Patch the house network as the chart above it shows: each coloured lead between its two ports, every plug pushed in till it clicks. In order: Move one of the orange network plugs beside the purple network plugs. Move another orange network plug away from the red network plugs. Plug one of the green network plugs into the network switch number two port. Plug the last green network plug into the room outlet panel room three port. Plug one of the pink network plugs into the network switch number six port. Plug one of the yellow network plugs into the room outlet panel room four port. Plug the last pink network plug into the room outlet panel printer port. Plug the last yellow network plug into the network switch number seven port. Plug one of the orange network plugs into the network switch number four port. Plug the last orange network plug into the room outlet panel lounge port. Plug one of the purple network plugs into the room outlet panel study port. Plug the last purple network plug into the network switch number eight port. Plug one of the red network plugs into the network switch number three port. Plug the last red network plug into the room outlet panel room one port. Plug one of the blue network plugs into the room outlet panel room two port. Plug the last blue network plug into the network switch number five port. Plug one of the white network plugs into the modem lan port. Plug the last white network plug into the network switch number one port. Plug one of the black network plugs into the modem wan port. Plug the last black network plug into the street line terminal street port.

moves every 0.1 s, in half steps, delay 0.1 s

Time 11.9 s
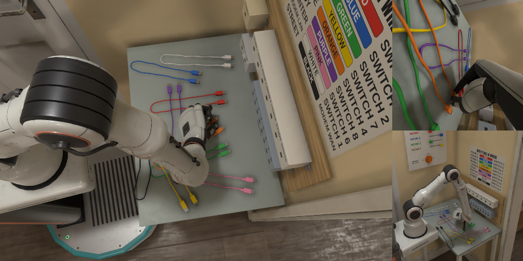C571 R507723335561568540444502582000t521552677i522583678m509564592r486558582l469559574e454578287

R497466499t501509497i501491497r500502498l500501498
R486456503500494500500t501506498i501494498
R467454506500486500500m500499501l501500500
R447460515500476500500t501507498r500501500l501499501
R427478526500466500500r500500501
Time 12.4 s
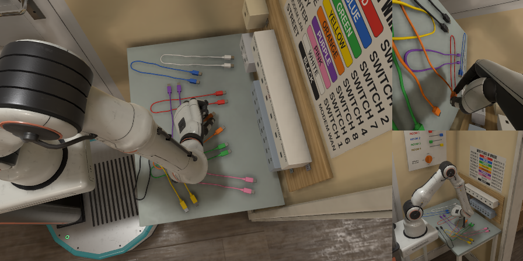C571 R500713337557568545436503577001t521551677i523583678m509563591r486560581l469559573e447570288

R417492531500458500500t501509498i501492498
R413498533500452500500t501510497i501491497m500500499r499501499
R413498533501450502500t502511497i502489497l500501499
R413500533501450502500t502512496i502488496m500501498r499501498
R413500533501452502500t502513496i502487496
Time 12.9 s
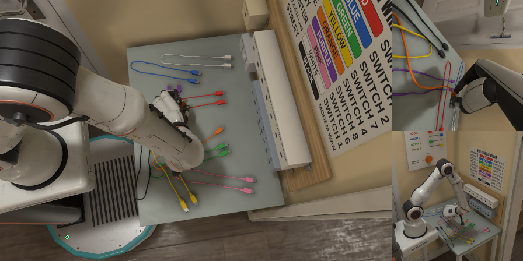C571 R479712347536568563412503547000t521552677i523583678m509563590r485561581l469559573e445569292

R413500533501454502500
R417506536501458502500
R421518538501464502500
R440530540501472502500
R465540537501484502500
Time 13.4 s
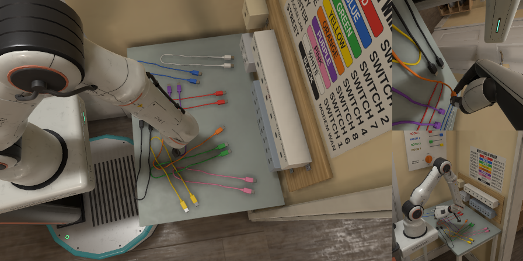C571 R455715358510568572401503511000t522552677i523583678m509564589r485561580l469560573e446570303

R486540528501494502500
R495526516500498500500
R499512507
R501504502
Rt501509497i501491497
